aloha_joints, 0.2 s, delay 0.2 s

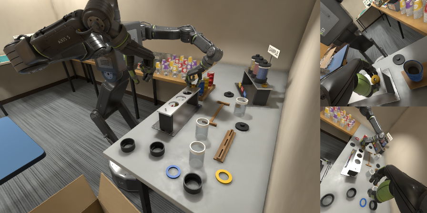R joints 128 81 -107 98 124 -83 -43, 403 -372 363, -1 0 -100, 46 89 0, 18, tips 15 30 124, 24 63 125, 6 63 125, -10 40 66, -21 39 60. L joints 88 15 -103 62 122 -102 -133, 460 97 147, 0 -1 -100, 100 1 0, 22, tips 16 -29 124, 24 -65 125, 7 -65 126, -11 -43 55, -22 -42 51. Torso joints 467. Base. Camera 700 -810 573, -40 75 -53, 90 44 -6
[1.529, 0.259, -1.793, 1.082, 2.122, -1.783, -2.318, 0.22, 0.016, -0.029, 0.124, 0.024, -0.065, 0.125, 0.007, -0.065, 0.126, -0.011, -0.043, 0.055, -0.022, -0.042, 0.051, 2.233, 1.421, -1.873, 1.705, 2.163, -1.441, -0.751, 0.18, 0.015, 0.030, 0.124, 0.024, 0.063, 0.125, 0.006, 0.063, 0.125, -0.010, 0.040, 0.066, -0.021, 0.039, 0.060, 0.467, 0.000, 0.000, 0.000]

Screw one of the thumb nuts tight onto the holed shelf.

[1.531, 0.251, -1.794, 1.082, 2.124, -1.786, -2.312, 0.08, 0.017, -0.029, 0.124, 0.024, -0.066, 0.125, 0.007, -0.064, 0.126, -0.010, -0.043, 0.056, -0.022, -0.042, 0.051, 2.233, 1.422, -1.873, 1.704, 2.164, -1.442, -0.752, 0.18, 0.015, 0.030, 0.124, 0.024, 0.063, 0.125, 0.006, 0.063, 0.125, -0.010, 0.040, 0.066, -0.021, 0.039, 0.060, 0.467, 0.000, 0.000, 0.000]
